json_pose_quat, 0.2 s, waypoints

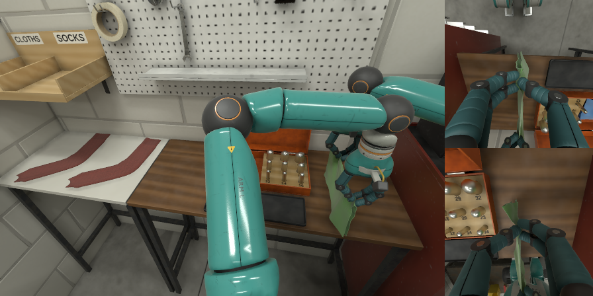R 594 -4 133, 6 -1 -100, -7 -100 1, 0, tips 0 -5 143, 12 6 145, -12 7 145. L 423 3 134, 0 -1 -100, 8 100 -1, 0, tips 0 6 143, 12 -7 145, -12 -6 145. Base. Camera 8 232 596, 78 17 -61, 16 -98 -7
{"right": {"position": [0.594, -0.004, 0.133], "rotation": [0.004, 0.999, -0.033, 0.028], "gripper": 0.000, "thumb": [0.000, -0.005, 0.143], "index": [0.012, 0.006, 0.145], "middle": [-0.012, 0.007, 0.145]}, "left": {"position": [0.423, 0.003, 0.134], "rotation": [0.002, 0.038, 0.999, -0.004], "gripper": 0.000, "thumb": [0.000, 0.006, 0.143], "index": [0.012, -0.007, 0.145], "middle": [-0.012, -0.006, 0.145]}, "base": [0.000, 0.000, 0.000]}

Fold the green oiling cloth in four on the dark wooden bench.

{"right": {"position": [0.581, 0.011, 0.137], "rotation": [0.017, 0.999, -0.033, 0.020], "thumb": [0.000, 0.008, 0.136], "index": [0.012, -0.006, 0.139], "middle": [-0.012, -0.005, 0.140]}, "left": {"position": [0.411, 0.017, 0.139], "rotation": [0.001, 0.039, 0.999, -0.012], "thumb": [0.000, -0.005, 0.137], "index": [0.012, 0.003, 0.141], "middle": [-0.012, 0.004, 0.140]}}
